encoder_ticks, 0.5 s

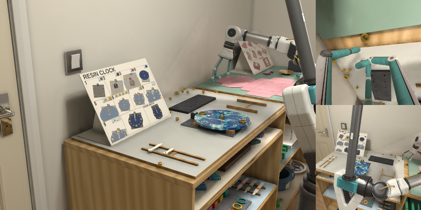R joints 140 59 -110 73 -68 87 50, 711 -353 905, 19 21 -96, -80 60 -3, 48, tips 0 -31 200, -25 -14 168, -27 16 200. Torso joints 122. Base. Camera -316 1467 1418, 60 -74 -30, -78 -63 0
3638,2716,792,2875,1273,3033,2612,48,0,-31,200,-25,-14,168,-27,16,200,122,0,0,2048

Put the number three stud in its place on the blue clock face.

3607,2769,827,2872,1287,3007,2310,48,0,-31,200,-25,-15,169,-27,16,200,123,0,0,2048
